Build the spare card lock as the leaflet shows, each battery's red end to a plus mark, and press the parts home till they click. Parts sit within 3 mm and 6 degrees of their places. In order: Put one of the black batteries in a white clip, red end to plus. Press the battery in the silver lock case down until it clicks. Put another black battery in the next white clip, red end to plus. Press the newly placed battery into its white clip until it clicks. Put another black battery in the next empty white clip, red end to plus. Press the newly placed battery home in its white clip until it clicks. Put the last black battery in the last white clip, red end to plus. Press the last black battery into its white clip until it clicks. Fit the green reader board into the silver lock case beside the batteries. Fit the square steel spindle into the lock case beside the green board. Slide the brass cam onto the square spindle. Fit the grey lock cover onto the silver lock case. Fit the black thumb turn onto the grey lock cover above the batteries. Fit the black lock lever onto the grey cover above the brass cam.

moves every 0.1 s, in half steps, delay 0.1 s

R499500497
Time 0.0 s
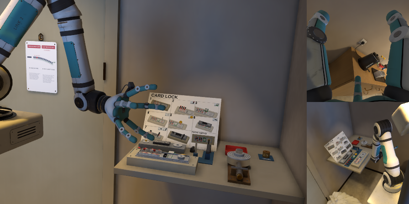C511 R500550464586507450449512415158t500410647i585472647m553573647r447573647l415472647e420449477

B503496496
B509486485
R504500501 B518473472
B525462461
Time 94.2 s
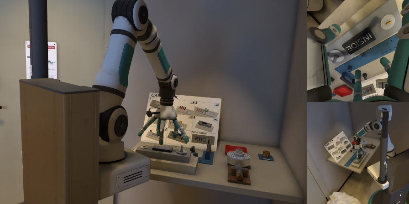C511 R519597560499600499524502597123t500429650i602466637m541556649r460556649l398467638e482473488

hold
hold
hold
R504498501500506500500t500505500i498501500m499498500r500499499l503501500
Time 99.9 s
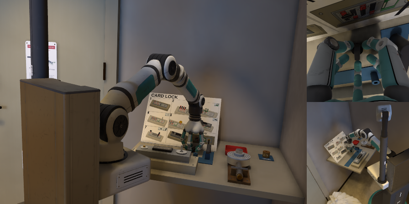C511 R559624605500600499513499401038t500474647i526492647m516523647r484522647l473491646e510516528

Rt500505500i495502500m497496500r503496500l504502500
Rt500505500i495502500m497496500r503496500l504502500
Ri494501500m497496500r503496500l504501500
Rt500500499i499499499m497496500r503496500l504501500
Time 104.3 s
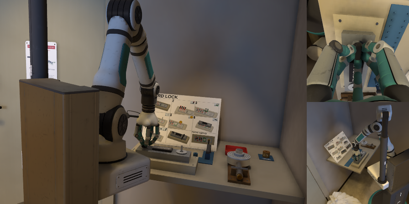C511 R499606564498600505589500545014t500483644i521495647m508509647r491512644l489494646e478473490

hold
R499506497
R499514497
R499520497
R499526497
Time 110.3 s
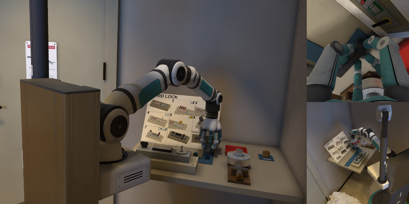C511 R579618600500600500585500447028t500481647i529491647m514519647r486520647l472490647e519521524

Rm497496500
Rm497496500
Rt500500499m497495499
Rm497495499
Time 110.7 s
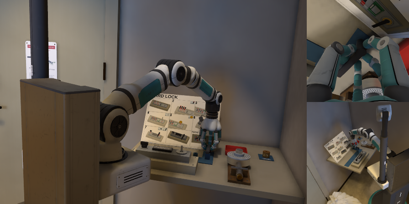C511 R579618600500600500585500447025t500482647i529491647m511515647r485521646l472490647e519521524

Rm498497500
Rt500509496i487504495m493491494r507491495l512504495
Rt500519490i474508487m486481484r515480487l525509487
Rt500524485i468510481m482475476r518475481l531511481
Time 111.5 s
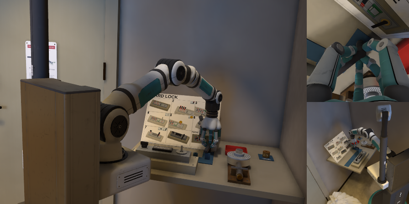C511 R579616600500600500585500447014t500486645i525495645m505513645r493516643l486488641e519520524

R473408461
R456404443498502499500t501520486i471504482m490470476r506480487l508521491
R442412428t501522485i468505480m489467473r508477485l510523490
R430426413497500501500t501522484m490467472r508477484l510524489
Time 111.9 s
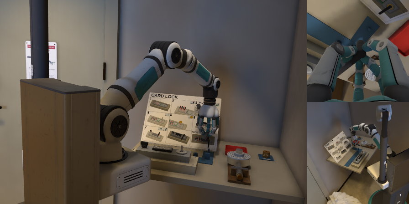C511 R572598591501600500584499446014t500486645i525495645m505513645r493516643l486489642e513504517

R421444402495500503500t501522484i468505479m490466472l509524489
R417468396495500503500t501522484r507476484l509525489
R415486396t501522484i468504479m491465471l508526489
R419496397495500503500t501523484m492465471l507527489
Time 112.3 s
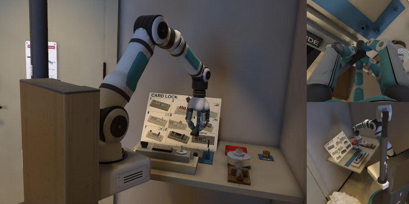C511 R555588570500600498585499447014t500486645i524494645m505513645r493516643l486489642e500484501

R423498402t502523484m492464470l507528489
R442500428t502523484r506476484l506529489
R461498451497500501500t502523484m493463470r505475485l505530490
R483498475t502523484i467505479
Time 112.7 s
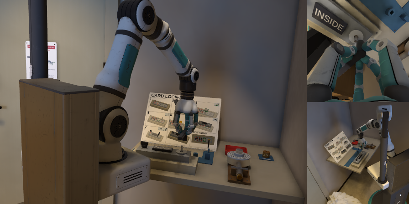C511 R540588553500600496585498447014t500486645i524494645m505513645r493516643l486489642e488474486

R495498490t502523484m493462469l505531489
Rt502523484i467505478m494462469r504475485
Rt502523484
Rt503523484r503474485
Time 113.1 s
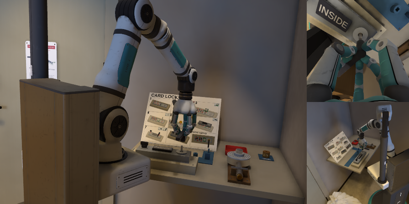C511 R539588551499600495585498447014t500486645i524493645m506512645r493516643l486489642e486473484

R499506497501494503500t503523484
R501516498503490503500t503523484
R501520498504492501500t503523484r502474485
R501518498504494501500t503523484
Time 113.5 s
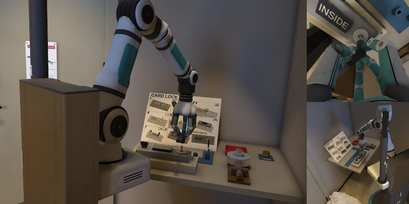C511 R539591551498600497587500450014t500486645i524493645m506512645r493516643l486489642e487473485

R499514497t503523483
R499512497t503524483r501474485
R499510497t503524483
R501508496t504524483r501473485
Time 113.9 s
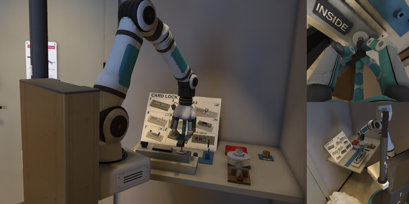C511 R538594551498600498588501452014t500486645i524493645m506512645r493516643l486489642e488474486

R501506496t504524483i466505477
Rt504524483r500473485
Rt504524483
Rt504524483
Rt504524483r499473485
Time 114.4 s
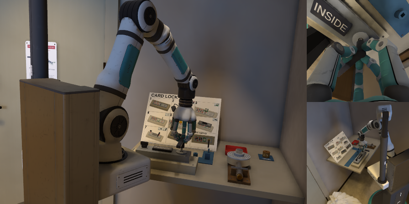C511 R539596551498600498588501452014t500486645i524493645m505512645r493516643l486489642e489474487

R501504498t504524483
R501514498t504524483
R499518497t505524483
R499516496t505524483r498472486
R499512496t505524483
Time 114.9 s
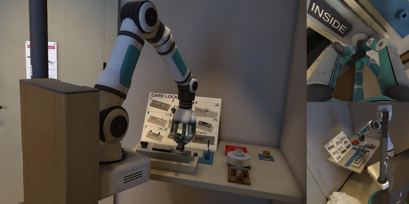C511 R539599551498600498588501452014t500486645i524493645m505512645r493516643l486489642e490475488

R501508498t505524482i466505476
R501508498t505524482r498472485
R499514497t505524482
R499520497t505524482r497472485
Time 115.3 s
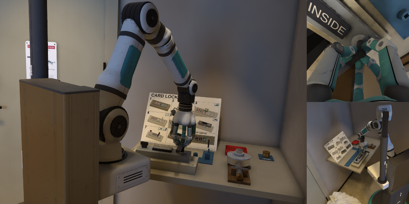C511 R539601551498600498588501452014t500486645i524493644m505512645r492515643l485489642e491475489

R499524497t505524482i467504478
Rt500523485i470509481m484473475r513478482l520515484
hold
hold
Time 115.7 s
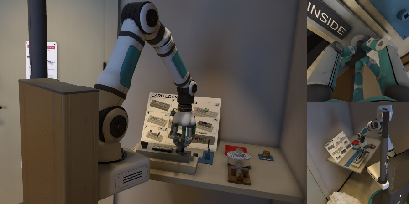C511 R538601551498600498588501452013t500486645i524494644m504512645r493515642l486489641e491475490

R501522496
Rt500518489i475506486m487476482r510481487l516510489
R501512496t500507496i490503495m495490494r504492495l506505496
R501500496t500499500i499500500m500500501r500500501l499500500
R501498498i499500500m500501500r499500500
Ri499500500r499500500l499501500
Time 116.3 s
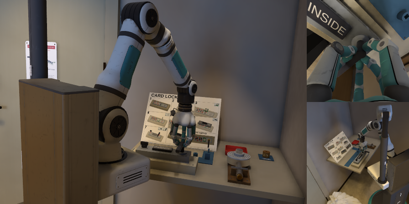C511 R538601551498600498588501452015t500485645i526494645m505513645r494516643l487487641e491475489

Rt500500499i500500499m500500499r500500499l499501500
R501498496
R501486496t500497499i503499499m502502499r498502499l496501500
R499468496t500488501i509496501m508508501r492507502l486500503
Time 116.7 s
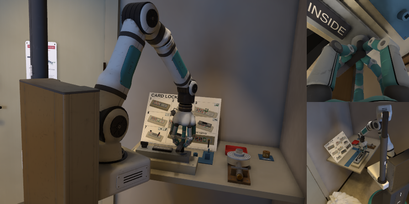C511 R538601551498600498588501452019t500482645i527494645m506515645r492518643l485486642e491475489

R499440497503500499500t500481501i513494502m512512501r489510503l478498504
R496418499505500497500t500482501i514494502m513513501r487512503l478499504
R489410503510500495500t500487500i512495501m511512500r488512502l483499502
R481416506518500491500t500492500i510496500m509510500r491510501l489499501
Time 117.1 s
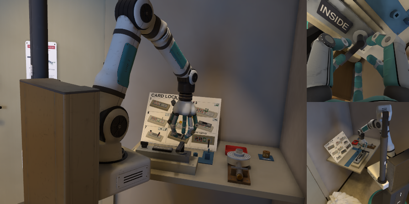C511 R538587552499600501588501452052t500464646i540488646m518526646r481528645l464486646e486472483

R476440509523500487500t500495501i506497501r495506501l494499501
R475466513526500485500i502499501l498500501
R475486513528500486500i499500500r500500501l500501500
R473496512528500484500i497501500r500499500l502501500
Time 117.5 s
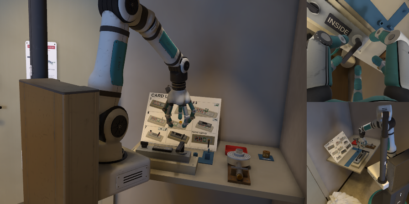C511 R533576555509598518588501452070t500457647i547485647m525534646r474536647l456485647e476469471

R473500512528500484500l503501500
R473500512528500486500i497501500l502501500
R475500511528500486500i497501500
R475500511528498486500i497501500
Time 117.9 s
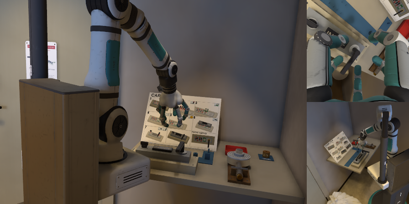C511 R527576559520590538588500452070t500457647i544486647m525535646r474535647l459486647e469468462

R482500509520500490500i497501500
R488500504513500494500
hold
R500498500503500499500
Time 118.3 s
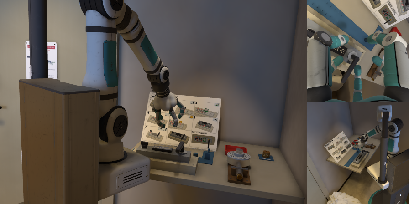C511 R524576561526583549588500453070t500457647i541487647m525535646r474535647l459487647e466468456

R501500498
hold
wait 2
R503498499
hold
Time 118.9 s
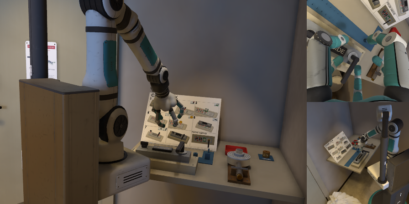C511 R524576561527583550588500453070t500457647i541487647m525535646r474535647l459487647e466468456

R503500497
hold
hold
hold
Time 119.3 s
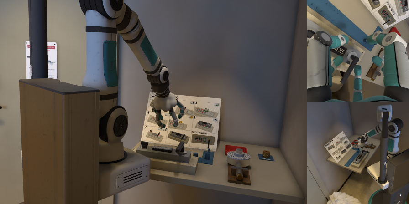C511 R524576561527583550588500453070t500457647i541487647m525535646r474535647l459487647e466468456

hold
hold
hold
hold
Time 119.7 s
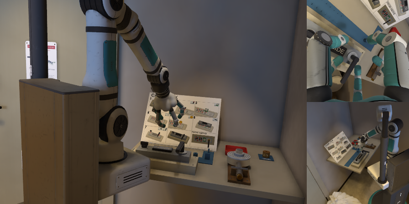C511 R524576561527583550588500453070t500457647i541487647m525535646r474535647l459487647e466468456

hold
hold
hold
hold
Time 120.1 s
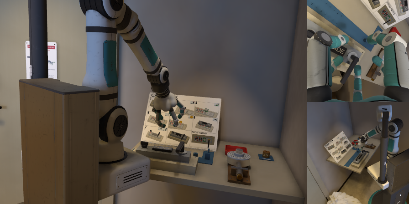C511 R524576561527583550588500453070t500457647i541487647m525535646r474535647l459487647e466468456

done
